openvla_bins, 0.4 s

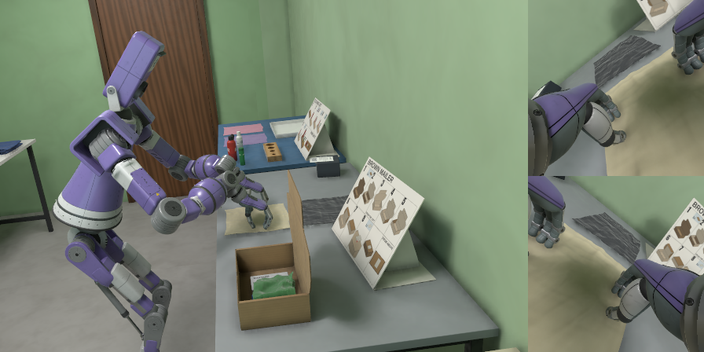R -19 187 1809, 10 94 33, 99 -13 6, 28, tips 15 26 124, 21 69 125, 4 68 125, -12 69 122. L -31 132 1971, 10 94 33, -99 13 -7, 28, tips 15 -26 124, 21 -68 125, 4 -68 126, -13 -68 122. Base. Camera 779, -9 -94 -33

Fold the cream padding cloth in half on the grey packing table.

128 129 128 128 128 128 54 128 132 128 128 125 128 128 124 128 128 123 128 128 129 128 128 128 128 52 128 124 128 128 131 128 128 132 128 128 133 128 128 128 128
